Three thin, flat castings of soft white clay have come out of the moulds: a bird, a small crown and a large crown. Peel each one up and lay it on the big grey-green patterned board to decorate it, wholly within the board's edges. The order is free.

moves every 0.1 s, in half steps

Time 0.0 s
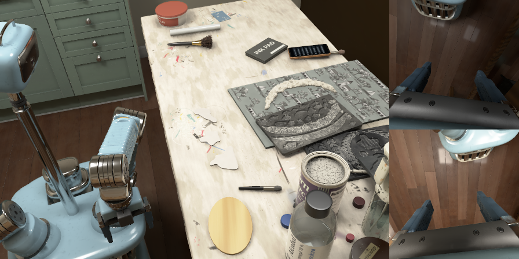C543 R343705370500600500593500536094e295685422 L447712382500600500593500536094e440686455

R500498502 L500498502
R500492502 L500492502
R500482502e500484500 L500480502e500484500
R500464502e500466500 L498464500e500466500
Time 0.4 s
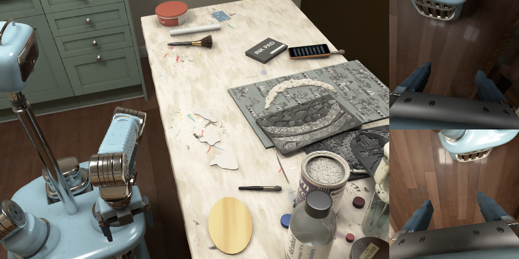C543 R343703370500600500593500536094e296685421 L447710382500600500593500536094e440686454

R500450502e500452500 L498450500e500452500
R498438502e502450494 L500440502e498452494
R498438500e504452494 L500438502e498452494
R500446500e502452496 L500444502e500452496
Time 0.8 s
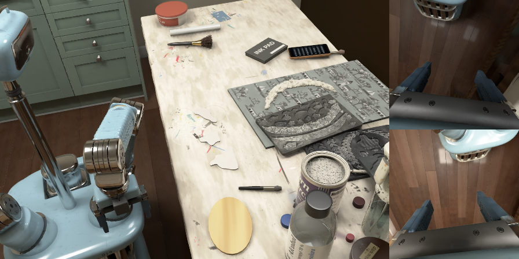C543 R343692370500600500593500536094e296675421 L447699382500600500593500536094e440677454

R500450500e500452500 L498450502e500452500
R500452502e500452500 L500452502e500452500
R498450502e500452500 L500450502e500452500
R500450502e500452500 L500450500e500452498
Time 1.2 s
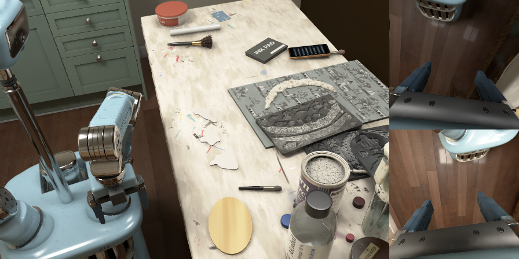C543 R343683370500600500593500536094e296666421 L447690382500600500593500536094e440667454

R500456502e498452502 L498456500e502452502
R500470502e496458506 L498470502e502458506
hold
hold
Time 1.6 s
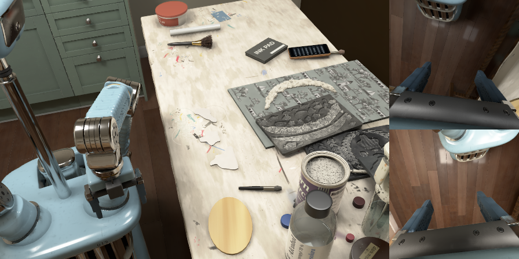C543 R343679370500600500593500536094e295658422 L446686382500600500593500536094e440660455

hold
hold
hold
L506494510498494500500
L513492520498486498500
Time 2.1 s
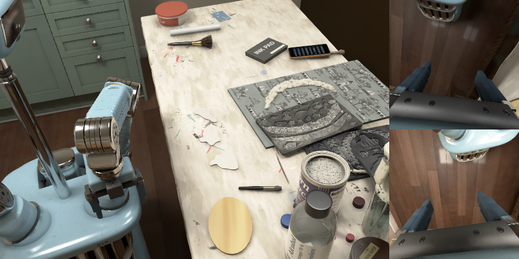C543 R343679370500600500593500536094e295659422 L447686382500600500593500537094e440660455

L523488535498476498500
L527486543498468496500
L530484551496464496500
L532484555496462496500
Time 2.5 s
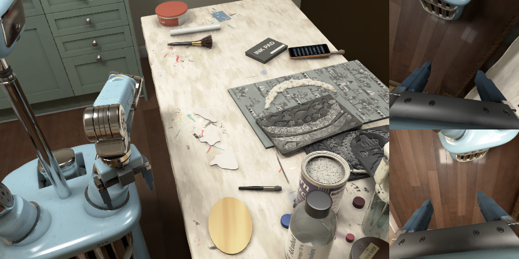C543 R343679370500600500593500536094e295659422 L452684390502600498585499553094e441659462

L534484555496460496500
L534484555496460496500
L534486553494462498500
L534484555494462498500
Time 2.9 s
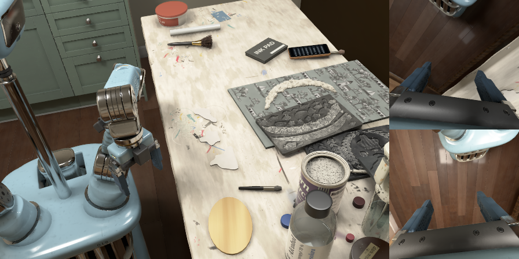C543 R343679370500600500593500536094e295659422 L458681400505600496568499574094e442660472

L534484555494462498500
L532484555496460496500
L534484555494460498500
L532484553494462498500
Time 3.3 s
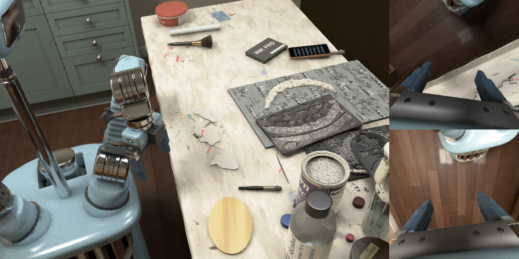C543 R343679370500600500593500536094e295659421 L465679410508600494546501589094e442661480

L534484555494462498500
L534486555494460498500
L532486553494460498500
R498496502 L532484555492462498500
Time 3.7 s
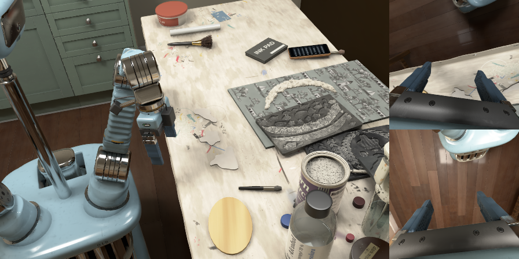C543 R343679370500600500593500536094e295659421 L472677420511599492522505597094e441662488

L530484551492464498500
L528486547494468500500
L521490535496474500500
L515492525496482500500
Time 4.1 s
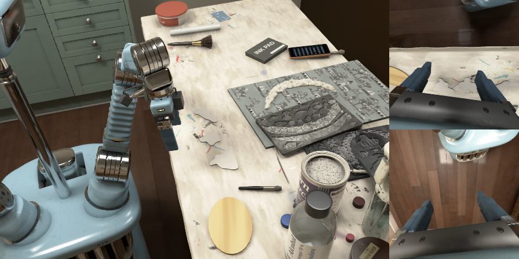C543 R343679370500600500593500536094e295659421 L477675429513599491501509600094e440663492

L508494514
hold
L498496502
hold
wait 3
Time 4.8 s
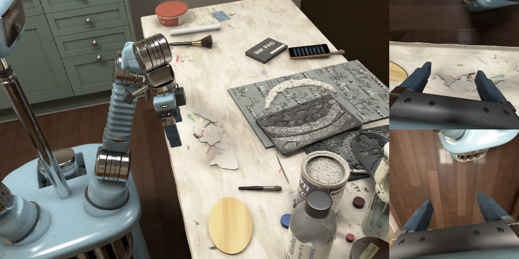C543 R343679370500600500593500536094e295659421 L478674431514599490497511599094e440663494

L498494502
hold
hold
hold
L508504508502496502492
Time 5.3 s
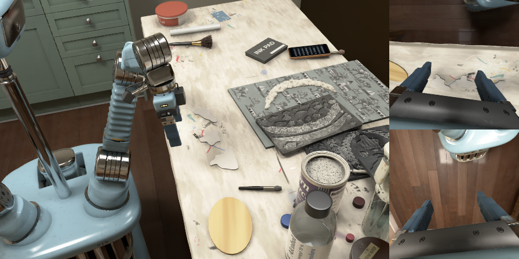C543 R343679370500600500593500536094e295659421 L478674431514599490497511599094e440663493

L519512517504492504475
L537522527506486508500
L547528534506482512485
L551532536506480512500
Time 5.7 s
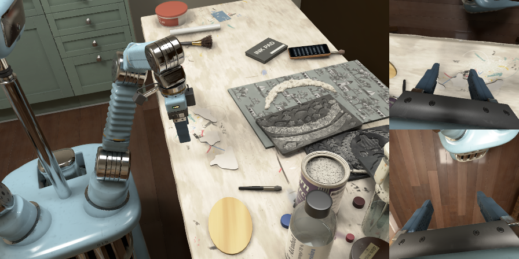C543 R343679370500600500593500536094e295659421 L484678435509599494488507599057e440663493

L545534533506482510500
L535530525506486508500
L523524519504490506500
L512512508
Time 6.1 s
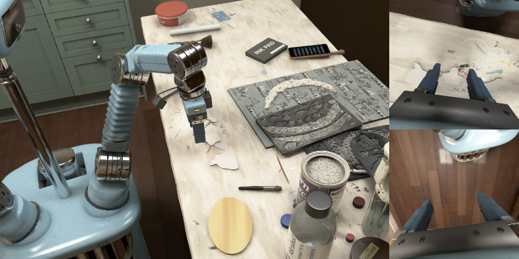C543 R343679370500600500593500536094e295659421 L492684440503600498478503598058e441663492

hold
L500498502
hold
hold
L498498502500500500478
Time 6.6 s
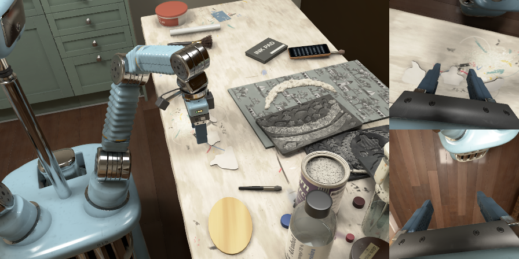C543 R343679370500600500593500536094e295659421 L492685440503600498478503597058e441663492

L498504500502500500500
L498508500502500502500
L498510500
L500510502502500502500
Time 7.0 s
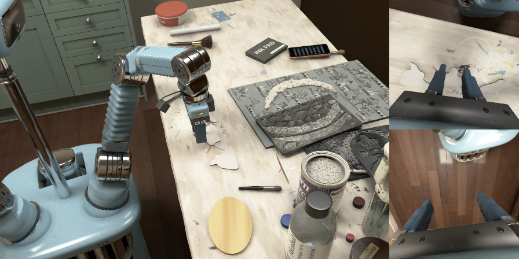C543 R343679370500600500593500536094e295659421 L492687440502600499478501598036e441663492

L500510502502500502500
L500510502
L498508502
L498508502
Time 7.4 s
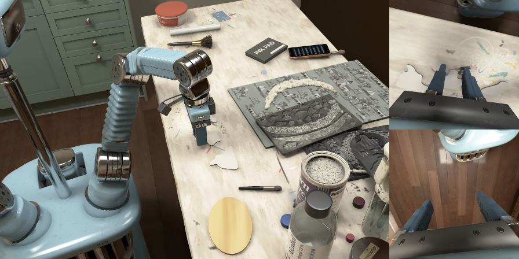C543 R343679370500600500593500536094e295659421 L492689440501600500478500598036e441663492

L498508500
L500510500
L498510502
L498508502
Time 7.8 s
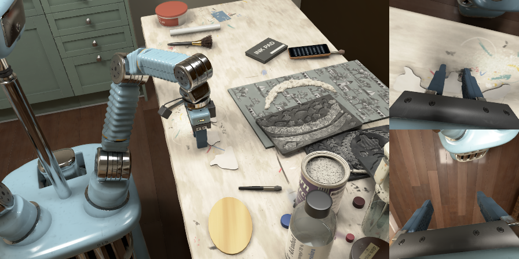C543 R343679370500600500593500536094e295659421 L492692440501600500478500598035e440663493

L498504502
L498496502
hold
hold
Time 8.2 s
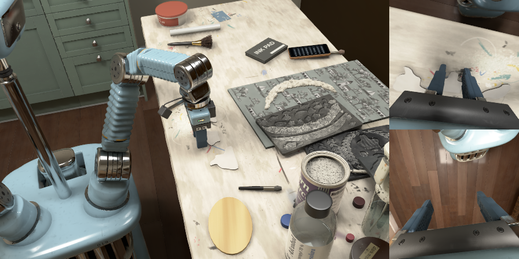C543 R343679370500600500593500536094e295659421 L492692440501600500478500598036e440663493

hold
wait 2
L498498500500500500476
hold
hold
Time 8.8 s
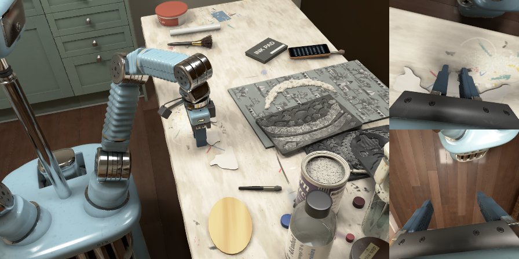C543 R343678370500600500593500536094e295659421 L492692440501600500478500598019e440663493

L500496502
hold
hold
L498490502500500498500
L500476502498500494500
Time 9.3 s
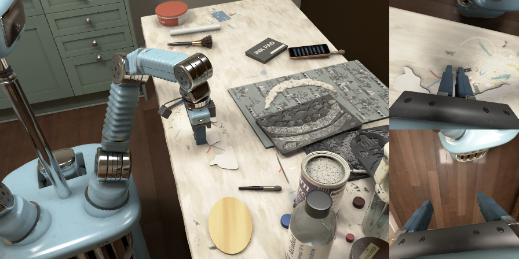C543 R343679370500600500593500536094e295659421 L492691440501600500478500598012e440663493

L502460502498500488500
L506448504497500484500
L514444506497500484500
L520444511497500484500
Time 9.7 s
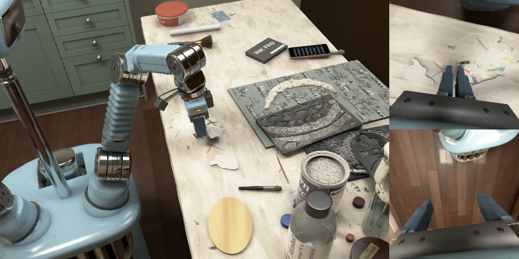C543 R343679370500600500593500536094e295659421 L494683441510600498478504597012e440663493

L520456509498500488500
L510476506
hold
hold
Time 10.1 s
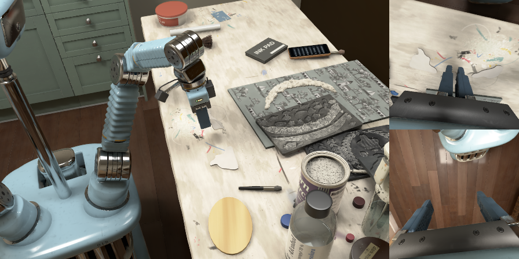C543 R343679370500600500593500536094e295659421 L496678442515599498478506597012e440662491

hold
hold
hold
hold
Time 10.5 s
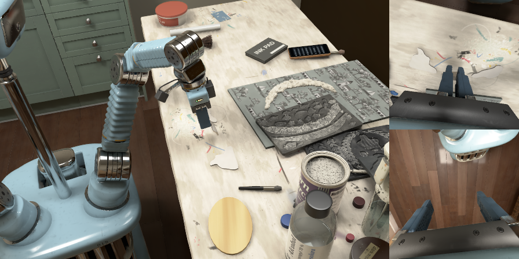C543 R343679370500600500593500536094e295659421 L496678442515599498478506597012e440662491

hold
hold
hold
hold
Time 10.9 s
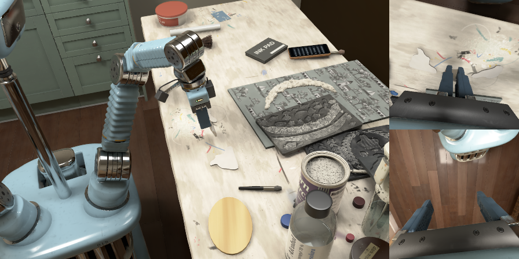C543 R343679370500600500593500536094e295659421 L496678442515599498478506597012e440662491

hold
L516494511500498496500
L535494519500496494500
L561492534502492490500
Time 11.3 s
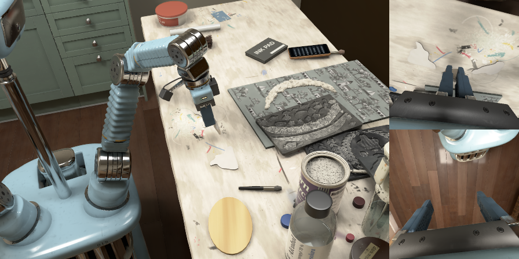C543 R343679370500600500593500536094e295659421 L501677444517599498477506597012e440662491

L577492545502490488500
L594492553503490482500
L604492557503490478500
L610494560503488474500
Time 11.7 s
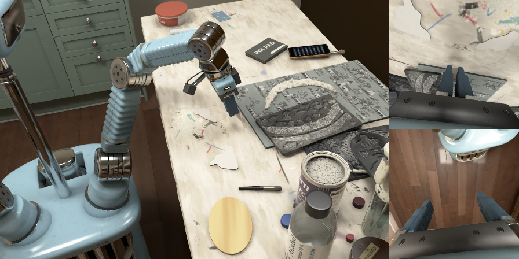C543 R343679370500600500593500536094e295659421 L519677454528596501471507595012e442662486

L612496562503488472500
L612496562503488470500
L612496562501490468500
L612496560501488468500
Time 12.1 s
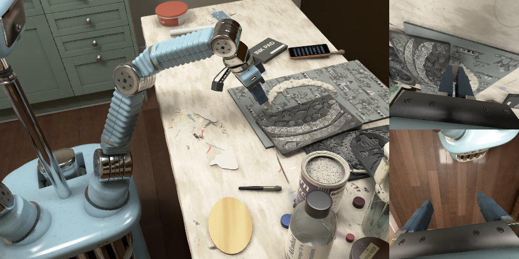C543 R343679370500600500593500536094e295659422 L538677463542591505466511593012e446662481

L612498562501488466500
L610500560501490466500
L606502557501490468500
L590504549501492474500
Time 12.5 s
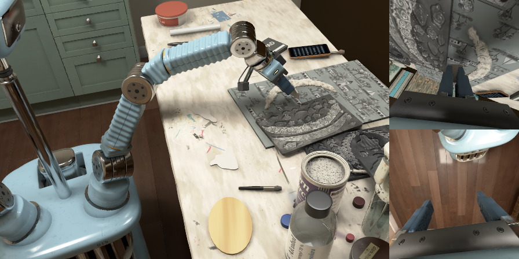C543 R343678370500600500593500536094e295659422 L561678476560579509462518591012e451664474

L571510538501494482500
L535518521498496492500
L508530508498496502500
L494534498500498510500
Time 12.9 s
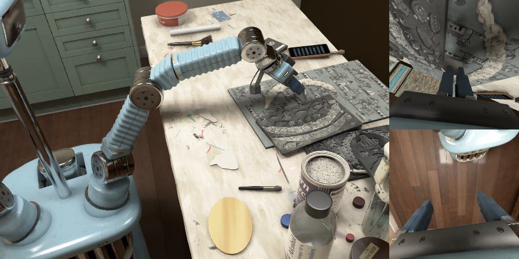C543 R343678370500600500593500536094e295659421 L567683479563577511460520589012e456666470

L492530498500500512515
L496518498
L496506502
hold
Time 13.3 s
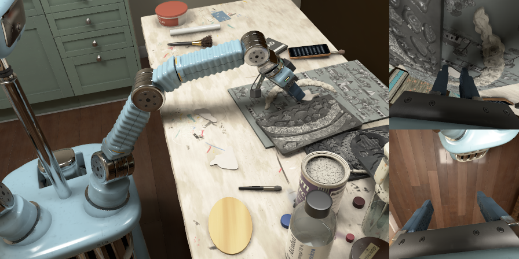C543 R343678370500600500593500536094e295659421 L567687479559580511459518590027e457666469

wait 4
L496494502
hold
L496494502
hold
hold
L488486500500500502500
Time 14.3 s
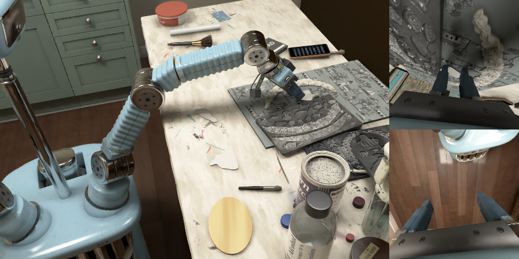C543 R343679370500600500593500536094e295659421 L566686479559580511459518590027e456666470

L478476497500500504521
L468466495498500504500
L464464495498500504538
L468466497498500504500
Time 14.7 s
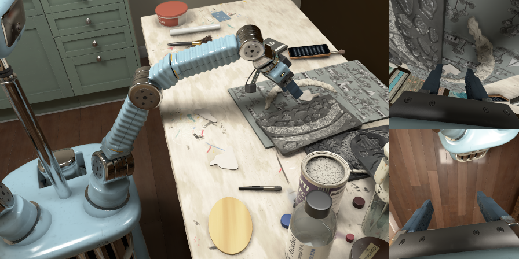C543 R343678370500600500593500536094e295659421 L562682478557581510459518589057e455665471

L474472499498500504500
L484484499
L492492500
hold
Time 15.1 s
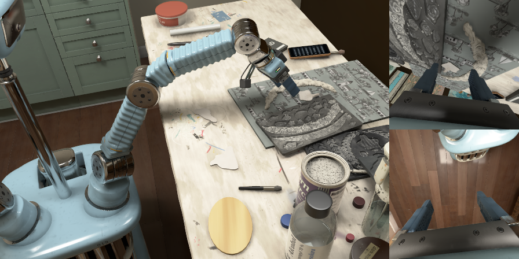C543 R343679370500600500593500536094e295659421 L559679478556583509459518589065e454665472

hold
hold
L490496494500502502500
L483496481500504504500
L467496463500506510500
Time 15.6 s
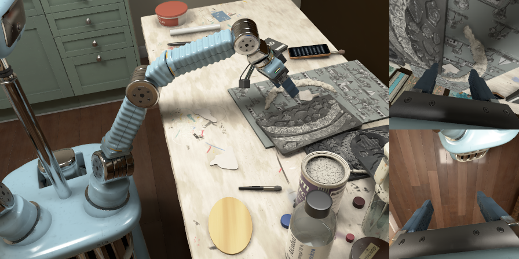C543 R343678370500600500593500536094e295659421 L557679476555583509459517590065e453664472

L454496448500508512503
L438496430501510518500
L429496420501512520500
L421498411501514524500
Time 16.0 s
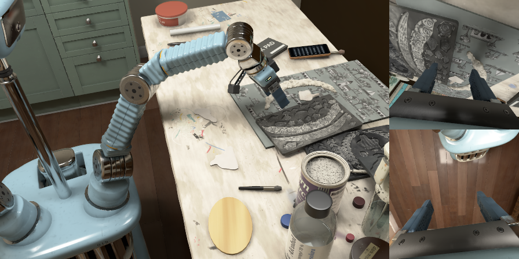C543 R343678370500600500593500536094e295659421 L547679464546588506463513592068e450663473

L419500411499514524500
L417502409499514524500
L415506409499514524500
L415510413501514524500
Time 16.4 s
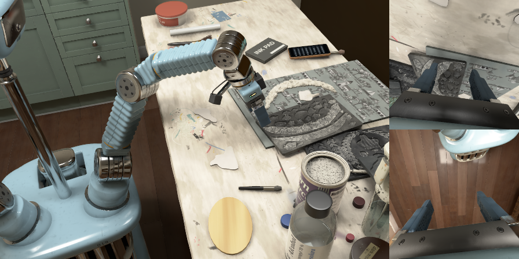C543 R343679370500600500593500536094e295659421 L532679447533594503471508595068e449662473

L415514415501514526500
L413516415501514526500
L415518415499512524500
L420518423499512522500
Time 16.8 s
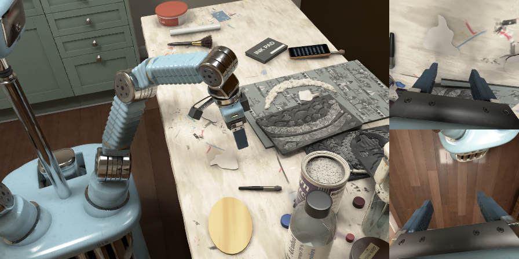C543 R343679370500600500593500536094e295659421 L517683431519598501478503598068e448662471

L430520432499510520500
L446520448499508516500
L463516465500506512500
L481508483
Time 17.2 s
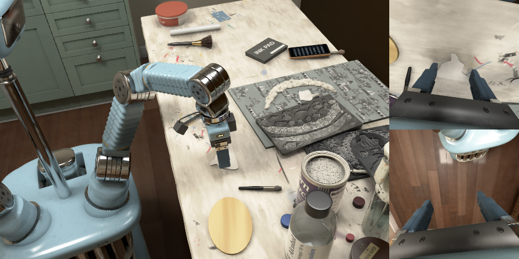C543 R343679370500600500593500536094e295659422 L506687420508600501484500599068e447662468

hold
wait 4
L500498502
hold
hold
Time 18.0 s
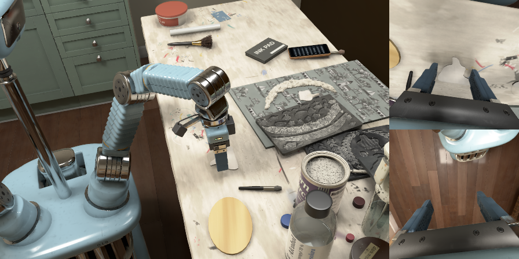C543 R343678370500600500593500536094e295659422 L505688419507600501484500599068e447662468

hold
L498500502500500502497
L498504502500500506500
L500508500500500510500
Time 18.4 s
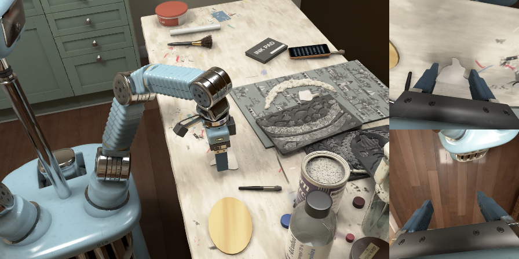C543 R343678370500600500593500536094e295659422 L505688419504600501484500599065e448662468

L500508500498500510500
L500508500500500506500
L498508502
L496508500
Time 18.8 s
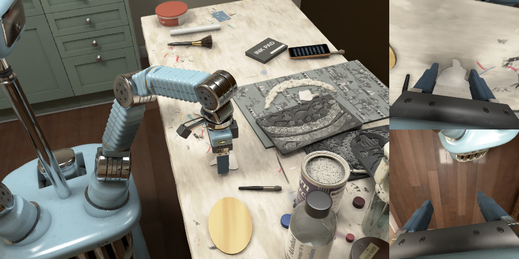C543 R343679370500600500593500536094e295659422 L506691419501600501484500599065e448662466

L498508502
L498508502
L500506502
L498496502
hold
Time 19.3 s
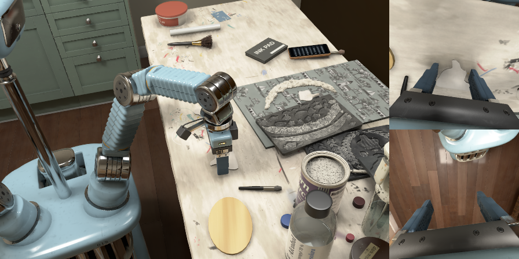C543 R343679370500600500593500536094e295659422 L505692419501600500484500599065e448662467

hold
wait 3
L500498500500500500478
hold
hold
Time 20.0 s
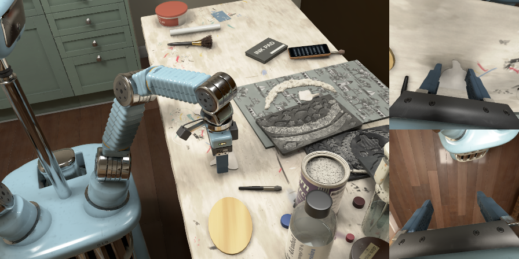C543 R343678370500600500593500536094e295659422 L505692419501600500484500599046e448662467

hold
L498496502
L498486502500500496500
L500472504500500494500
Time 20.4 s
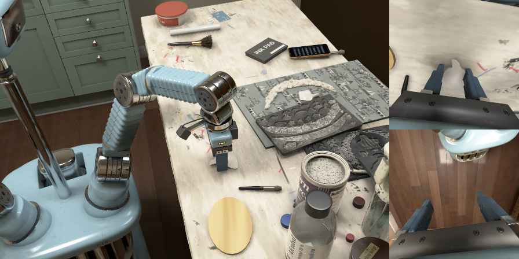C543 R343679370500600500593500536094e295659422 L505691419502600500484500599044e448662467

L502458506498500490500
L506450508498500488500
L510448512498500488500
L514452514500500490500
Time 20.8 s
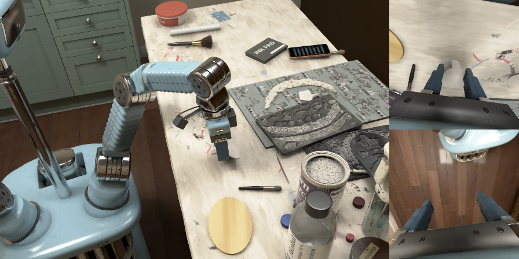C543 R343678370500600500593500536094e295659422 L507682421509600499484502599044e448662466

L510470512
L506484508500500496500
hold
hold
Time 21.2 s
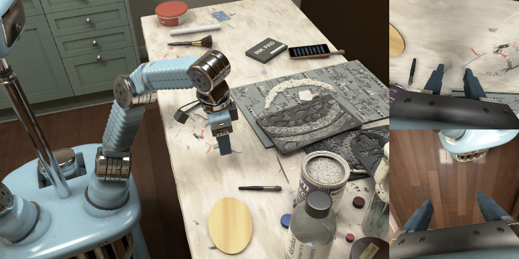C543 R343678370500600500593500536094e295659422 L508679422511599500484502599044e448662465

hold
L503496518500504496497
L513494540502508492500
L524490571502512488500
L531488589502516486500
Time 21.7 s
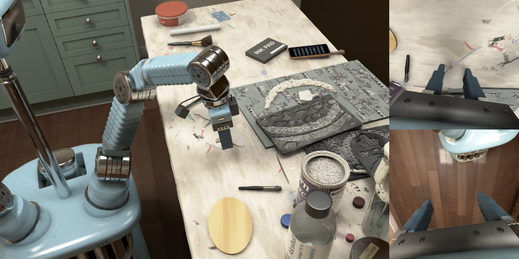C543 R343678370500600500593500536094e295659422 L511679428515599500489502599041e447662470

L537488605502518488500
L540490613504520490500
L542494615506520492500
L542496615506520494500
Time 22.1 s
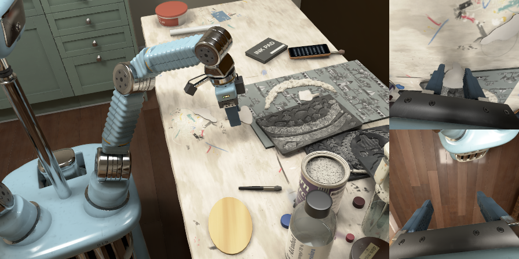C543 R343678370500600500593500536094e295659421 L518678449522598500502500600041e445662481

L540498617506520496500
L540498617508520498500
L540500615508520498500
L540504611508520500500
